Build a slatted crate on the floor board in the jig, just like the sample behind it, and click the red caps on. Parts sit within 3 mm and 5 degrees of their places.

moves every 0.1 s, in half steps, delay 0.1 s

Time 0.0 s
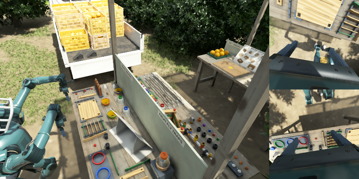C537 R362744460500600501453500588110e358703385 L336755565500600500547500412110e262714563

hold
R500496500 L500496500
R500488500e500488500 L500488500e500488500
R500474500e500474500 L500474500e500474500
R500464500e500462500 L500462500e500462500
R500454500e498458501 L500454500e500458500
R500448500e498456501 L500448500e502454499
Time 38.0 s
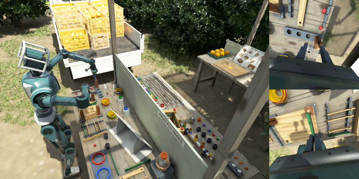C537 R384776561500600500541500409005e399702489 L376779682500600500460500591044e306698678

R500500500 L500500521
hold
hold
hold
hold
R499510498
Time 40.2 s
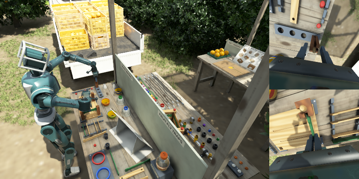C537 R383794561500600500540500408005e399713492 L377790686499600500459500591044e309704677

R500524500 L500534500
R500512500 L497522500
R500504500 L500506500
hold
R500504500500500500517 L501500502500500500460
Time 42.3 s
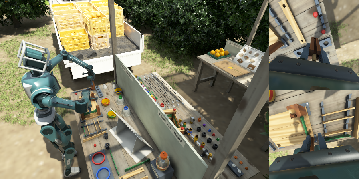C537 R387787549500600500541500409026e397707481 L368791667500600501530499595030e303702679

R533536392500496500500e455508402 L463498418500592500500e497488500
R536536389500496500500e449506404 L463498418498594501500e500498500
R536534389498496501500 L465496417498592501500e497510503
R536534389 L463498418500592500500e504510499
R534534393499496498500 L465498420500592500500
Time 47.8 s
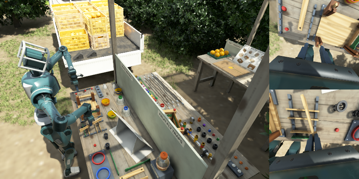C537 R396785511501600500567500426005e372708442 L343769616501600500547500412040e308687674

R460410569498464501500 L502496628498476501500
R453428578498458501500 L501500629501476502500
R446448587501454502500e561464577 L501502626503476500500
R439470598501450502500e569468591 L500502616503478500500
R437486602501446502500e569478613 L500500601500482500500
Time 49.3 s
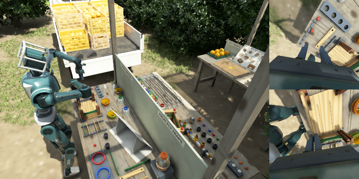C537 R354774577501600500592500538005e398702518 L343768663500600500572500430040e272698683

R497510505
hold
hold
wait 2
R502512499
R500524497
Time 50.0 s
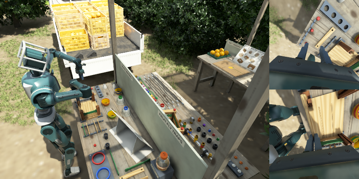C537 R353776579500600500591500541005e398704520 L343768663500600500572500430040e272698683

R500530497
R500528500
R500526500
R500520500
hold
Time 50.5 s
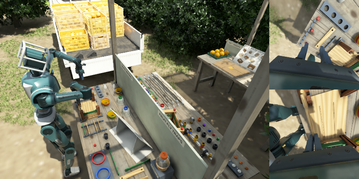C537 R354783578500600500591500541005e398708521 L343768663500600500572500430040e272698683

hold
R500500500
hold
R500504500
R500516500
R500532500
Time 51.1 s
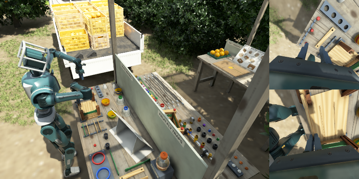C537 R354785578500600500591500541005e398709521 L343768663500600500572500430040e272698683

R500548500
R500558500
R500564500
R500564500
R500560500e492530509
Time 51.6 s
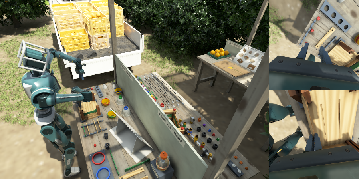C537 R354799579500600500591500541005e397717522 L343768663500600500572500430040e272698683

R500554500
R500542500
R499528498500500500517
R500514500
hold
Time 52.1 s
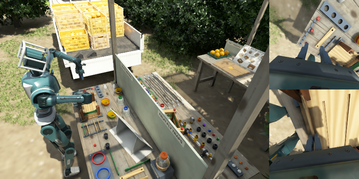C537 R354810578500600500591500541006e395723524 L343768663500600500572500430040e272698683

hold
hold
hold
hold
R500482500
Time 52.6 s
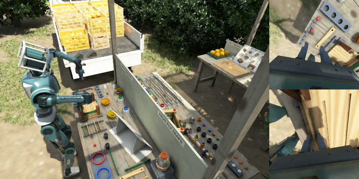C537 R354810578500600500591500541022e395724524 L343768663500600500572500430040e272698683

R500462500
R500438500
R501420502
R501408502
R507410496500500500504
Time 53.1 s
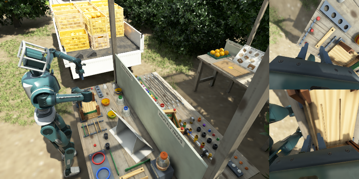C537 R354796579500600500591500540022e396717523 L343768663500600500572500430040e272697683

R527434485
R550462472
R575484459
R589496447e508478411
R591500431
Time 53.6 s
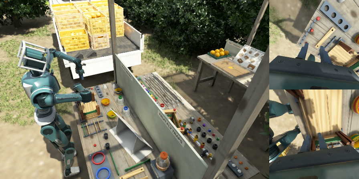C537 R366783572500600500591500540026e399707511 L343768663500600500572500430040e272698683

R584500419
R570502407
R555506399
R539518395
R525532394
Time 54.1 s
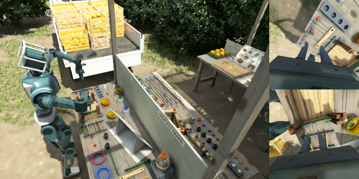C537 R384784551500600500591500540026e397704481 L343768663500600500572500430040e272698683

R507550398e458514406
R494560405e456520422
R487558418e460520439
R488550434
R491536453
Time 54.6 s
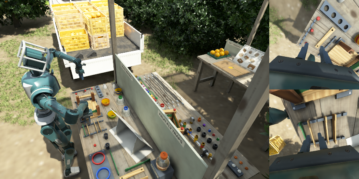C537 R386798524500600500591499541026e386709458 L343768663500600500572500430040e272697683

R494524468e476520473
R497512484e486514483
Re495506494
hold
hold
hold
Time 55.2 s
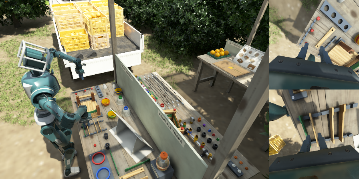C537 R384802518500600500591500541026e381712452 L343768663500600500572500430040e272697683

R501514502
R503530500
R503540500
R503542500
R500536500
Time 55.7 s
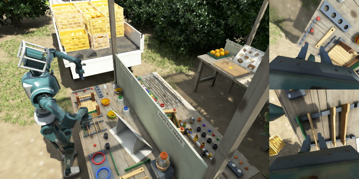C537 R385808519500600500591500541026e383714454 L343768663500600500572500430040e272697683

R500528500
R500516500
hold
hold
R500500500500500500474
hold
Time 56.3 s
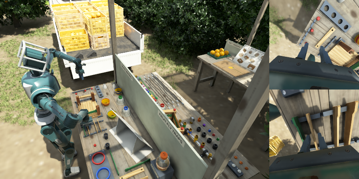C537 R385813519501600500591500541026e384717456 L343768663500600500572500430040e272697683

hold
hold
hold
hold
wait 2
R500482500
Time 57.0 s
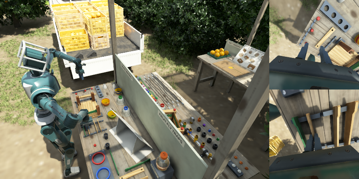C537 R385813519501600500591500541005e384717456 L343768663500600500572500430040e272697683

R500464503500496500500
R501444513500486500500
R501430526500474500500
R502414538500460500500
R499402548500450500500e518458521 Le500502500
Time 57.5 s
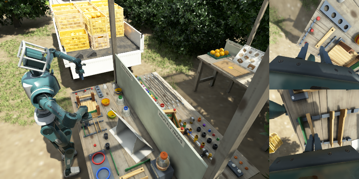C537 R385803521501600500587499549005e383713454 L343768663500600500572500430040e272697683

R499396551500446500500e519450528
R499398551498444501500
R499404557500438503500
R498416565501430502500
R500446574500422500500
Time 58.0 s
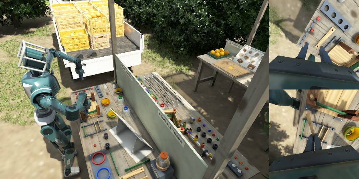C537 R385779533501600500558500581005e389701462 L343768663500600500572500430040e272698683

R500478577500418500500
R499508575500418500500e532494583
R498524571501424502500e525500581
R499528559501438502500e519508565
R500522545500452500500
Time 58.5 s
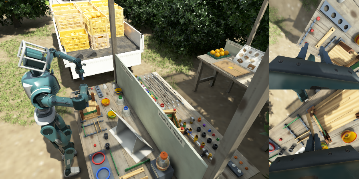C537 R384771552500600500490500600005e397697482 L343768663500600500572500430040e272698683

R500518527502470499500
R499518511502484499500
R500510503
R500504500
hold
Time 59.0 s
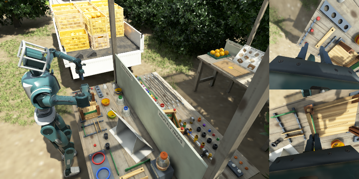C537 R384776560500600500460500592005e399700490 L343768663500600500572500430040e272697684

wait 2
R500512500
R498522501502498499500
R498530501
R500528500
R500526500
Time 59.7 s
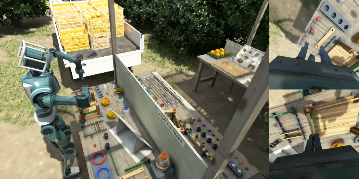C537 R384780561501600501459500591005e399702490 L343768663500600500572500430040e272697684

R500520500
hold
hold
hold
R501510502
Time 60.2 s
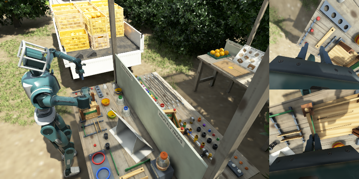C537 R384784561501600501459500591005e399704491 L343768663500600500572500430040e272697683

R501522502
R500530500
R500530500
R500526500
R500520500500502500517
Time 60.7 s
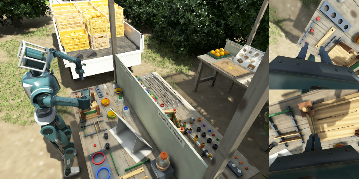C537 R384790561501600501459500591005e399708492 L343768663500600500572500430040e272697683

hold
R500504500500500500500
hold
hold
hold
R500480500
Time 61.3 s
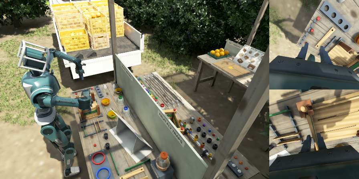C537 R384792561501600501460500591022e399709492 L343768663500600500572500430040e272697683

R499462498
R500448500
R502448499500500500504
R503458495500506500500
R505476488500516500500e497480484
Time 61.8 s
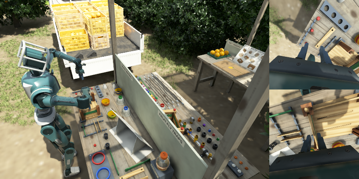C537 R384783561501600501460500591025e399704490 L343768663500600500572500430040e272697683

R512500474500534500500
R520522462500550500500
R525538446498568501500
R530544437498582501500
R533546431500588500500
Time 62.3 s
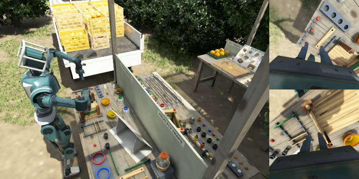C537 R388784553501600500494500600026e397704482 L343768663500600500572500430040e272697684

R533546431500590500500
R533546431498590501500e477516446
R532546433498588501500
R530540440499578498500
R525534449499566498500
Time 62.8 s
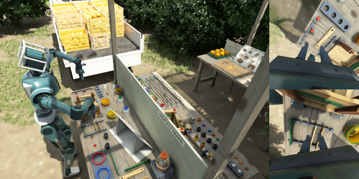C537 R397796535500600500568500573026e391710466 L343768663500600500572500430040e272698683

R518526463500550500500
R513516475500532500500
R508506488500516500500
hold
hold
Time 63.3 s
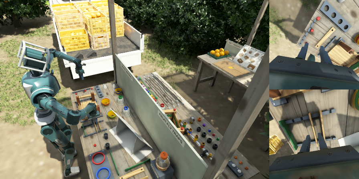C537 R401802526500600500592500540026e388713460 L343768663500600500572500430040e272698683

hold
hold
R500516500
R500530500500498497500
R499540498
R500540500
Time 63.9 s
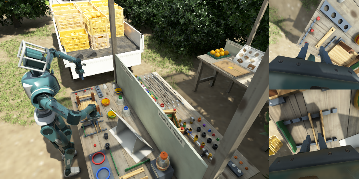C537 R401806526501600500591499541026e388714461 L343768663500600500572500430040e272698683

R500536500
R500528500
R500516500
hold
hold
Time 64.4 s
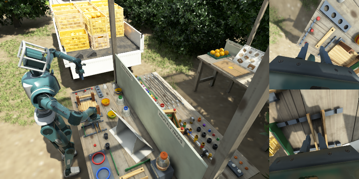C537 R401813526501600500591499541026e389718463 L343768663500600500572500430040e272698683

R500500500500500500474
hold
hold
hold
hold
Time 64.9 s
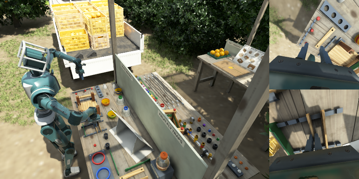C537 R401813526501600500591499541006e389718463 L343768663500600500572500430040e272698683

hold
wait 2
R500482500
R498462504500498500500e499478493
R493442517500492500500e503468497
R486428533500484500500
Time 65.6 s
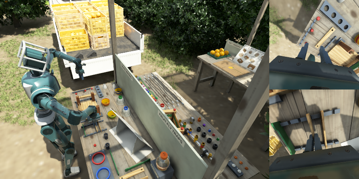C537 R401810526501600500591499541005e389716462 L343768663500600500572500430040e272698683

R478414548500476500500
R473404558500470500500
R472400562498468501500
R473402563498468501500
R471406567501466502500
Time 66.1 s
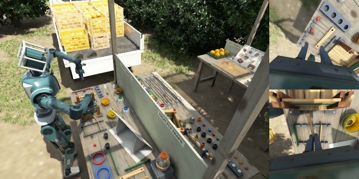C537 R395784540501600500578499562005e392707467 L343768663500600500572500430040e272698683

R466414574501462502500e522454565
R461430587500456500500
R458448598500450500500
R453470604498446501500
R451486609500444500500
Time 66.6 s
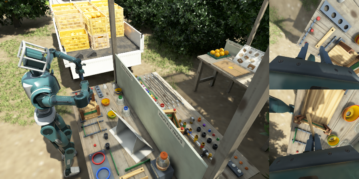C537 R384766562500600500548500588005e398697486 L343768663500600500572500430040e272698683

R450500610501444502500
R450508610501444502500
R451516609501444502500e484512619
R451524609502444499500e475514617
R453532604502448499500
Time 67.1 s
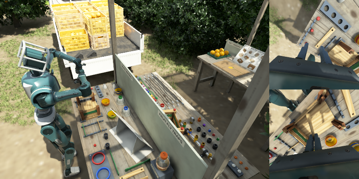C537 R372766588500600499503501600005e398699518 L343768663500600500572500430040e272698683

R456534596503450500500
R466530580501458502500
R474524562500468500500
R485522537502482499500
R492518518502492499500
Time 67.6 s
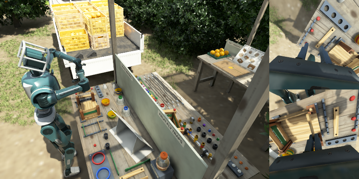C537 R361774612500600499461501592005e389705542 L343768663500600500572500430040e272698683

R498512504
hold
hold
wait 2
R501512502501498502500
R500524503503498500500
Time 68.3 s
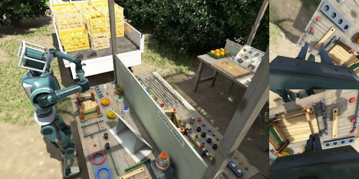C537 R360776613500600500460500592005e387707544 L343768663500600500572500430040e272698683

R498530501
R499526498
R500522500
R500518500
hold
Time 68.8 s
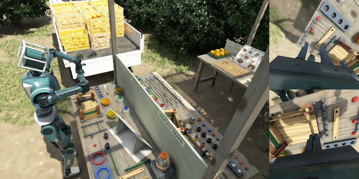C537 R360783613500600501459499591005e387710545 L343768663500600500572500430040e272698683

R500504500
hold
hold
hold
R500516500
R500534500
